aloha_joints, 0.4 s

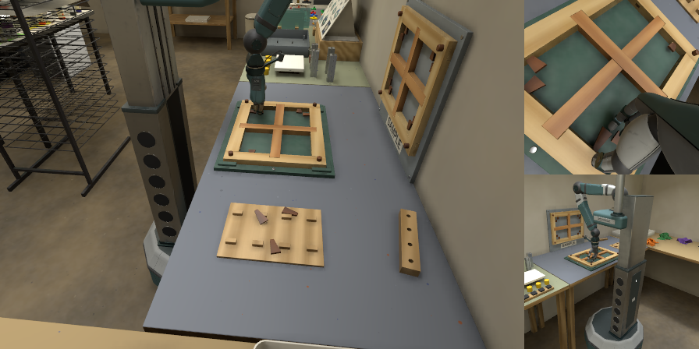R joints -14 80 130 -31 104, 262 81 845, 0 60 -80, 1 -80 -60, 28, tips 15 17 124, 15 77 126, 6 44 74. Torso joints 900. Base. Camera 370 -999 1366, -7 78 -62, 99 10 1
[-0.247, 1.402, 2.277, -0.541, 1.812, 0.29, 0.015, 0.017, 0.124, 0.015, 0.077, 0.126, 0.006, 0.044, 0.074, 0.900, 0.000, 0.000, 0.000]

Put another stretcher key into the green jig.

[-0.305, 1.406, 2.265, -0.534, 1.870, 0.30, 0.015, 0.017, 0.124, 0.015, 0.077, 0.126, 0.006, 0.044, 0.074, 0.900, 0.000, 0.000, 0.000]
